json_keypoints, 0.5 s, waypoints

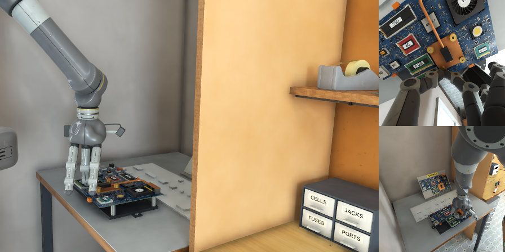R 390 -84 79, 0 1 -100, -88 -48 -1, 0, tips 0 -6 172, 30 110 168, 0 11 179, -30 111 168. Base. Camera -465 -777 437, 90 40 -18, 41 -91 4
{"arm": {"points": [389.8, -85.9, 199.1, 398.9, -79.6, 79.2, 381.3, -89.2, 79.0], "thumb": [0.0, -6.5, 172.2], "index": [30.3, 110.1, 167.5], "middle": [0.0, 10.6, 179.3], "ring": [-30.3, 110.6, 167.6]}, "base": [0.0, 0.0, 0.000]}

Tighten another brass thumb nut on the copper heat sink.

{"arm": {"points": [393.1, -92.3, 203.2, 402.1, -87.5, 83.3, 384.3, -97.1, 83.2], "thumb": [0.0, -13.9, 175.6], "index": [30.3, 118.8, 162.0], "middle": [0.0, 10.5, 177.8], "ring": [-30.3, 119.6, 160.6]}, "base": [0.0, 0.0, -0.002]}
